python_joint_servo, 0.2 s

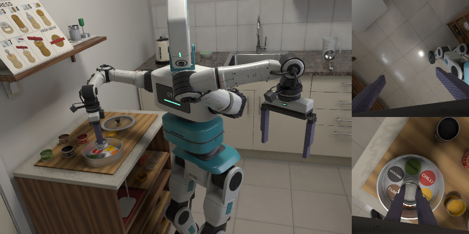R joints 99 76 -94 125 94 -92 80, 353 -324 97, 0 0 -100, -52 -86 0, 26. L joints 120 2 61 117 50 98 51, 138 507 288, 0 0 -100, 0 -100 0, 128. Torso joints 375. Base. Camera 909 885 811, -59 -68 -44, -72 69 -9
right.servo_j([1.728, 1.332, -1.647, 2.187, 1.646, -1.612, 1.399])
right.gripper.move(0.026)
left.servo_j([2.096, 0.029, 1.066, 2.036, 0.881, 1.709, 0.889])
left.gripper.move(0.128)
torso.move(0.375)
base.move(0.000, 0.000, 0.000)

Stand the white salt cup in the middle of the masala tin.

right.servo_j([1.689, 1.339, -1.666, 2.193, 1.605, -1.571, 1.396])
right.gripper.move(0.031)
